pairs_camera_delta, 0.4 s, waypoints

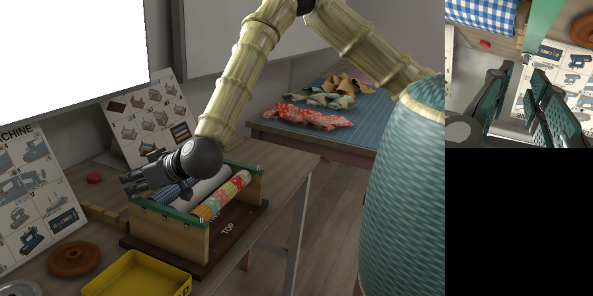R -208 78 964, -73 25 64, -56 32 -76, 26. Base. Camera 1394, 4 -91 -41

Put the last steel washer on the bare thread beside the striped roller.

position x=+27 y=-48 z=+37 rotation rx=-7.3 ry=+3.0 rz=-11.1
